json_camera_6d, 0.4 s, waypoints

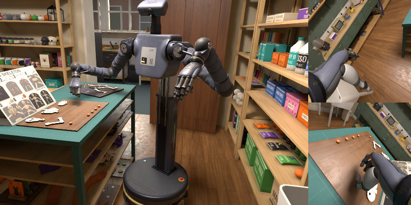R -528 -39 1533, -1 95 32, 24 31 -92, 16, tips 17 25 107, 17 69 108, 6 43 74, -10 41 66, -21 39 60. L 129 -38 932, -2 95 32, 64 -23 74, 96, tips 15 12 123, 21 -106 124, 4 -106 125, -13 -107 122, -28 -104 102. Base. Camera 1382, 3 -95 -32
{"right": {"position": [-0.528, -0.039, 1.533], "rotation": [0.972, -0.062, 0.229, 0.236, 0.310, -0.921], "gripper": 0.016, "thumb": [0.017, 0.025, 0.107], "index": [0.017, 0.069, 0.108], "middle": [0.006, 0.043, 0.074], "ring": [-0.010, 0.041, 0.066], "little": [-0.021, 0.039, 0.060]}, "left": {"position": [0.129, -0.038, 0.932], "rotation": [-0.770, -0.219, 0.600, 0.638, -0.228, 0.735], "gripper": 0.096, "thumb": [0.015, 0.012, 0.123], "index": [0.021, -0.106, 0.124], "middle": [0.004, -0.106, 0.125], "ring": [-0.013, -0.107, 0.122], "little": [-0.028, -0.104, 0.102]}, "base": [0.000, 0.000, 0.000]}

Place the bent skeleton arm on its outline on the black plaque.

{"right": {"position": [-0.539, 0.011, 1.384], "rotation": [0.951, -0.077, 0.300, 0.309, 0.306, -0.900], "gripper": 0.016, "thumb": [0.017, 0.025, 0.107], "index": [0.017, 0.069, 0.108], "middle": [0.006, 0.043, 0.074], "ring": [-0.010, 0.041, 0.065], "little": [-0.021, 0.039, 0.059]}, "left": {"position": [0.129, -0.037, 0.932], "rotation": [-0.769, -0.221, 0.599, 0.638, -0.229, 0.735], "gripper": 0.096, "thumb": [0.015, 0.012, 0.123], "index": [0.021, -0.106, 0.124], "middle": [0.004, -0.106, 0.125], "ring": [-0.013, -0.107, 0.122], "little": [-0.028, -0.104, 0.102]}, "base": [0.000, 0.000, 0.000]}
